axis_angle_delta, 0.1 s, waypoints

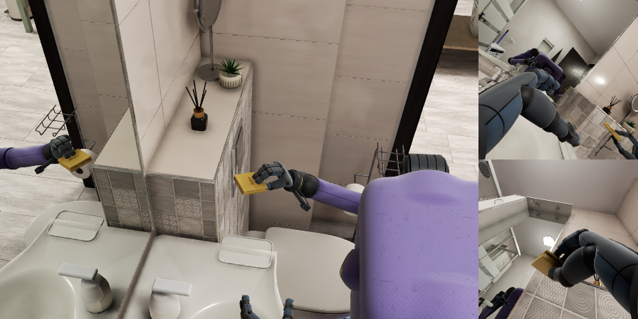R 474 -257 1084, 82 57 2, -2 -1 100, 11, tips 17 27 105, 26 53 106, 7 53 106. L 400 103 1077, 33 -95 0, -92 -32 -24, 83, tips 17 11 104, 26 -92 107, 7 -92 107. Camera 364 656 1985, 13 -73 -67, -98 -18 0

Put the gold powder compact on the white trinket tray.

right position: 0.0 0.0 -3.0; rotation: -0.05 0.00 1.00 9.5; gripper: 0.0; thumb: 0.3 2.5 -1.1; index: 0.0 -1.9 -1.0; middle: 0.0 -1.1 -0.5
left position: 0.0 0.0 0.0; rotation: 0.04 -1.00 0.06 0.5
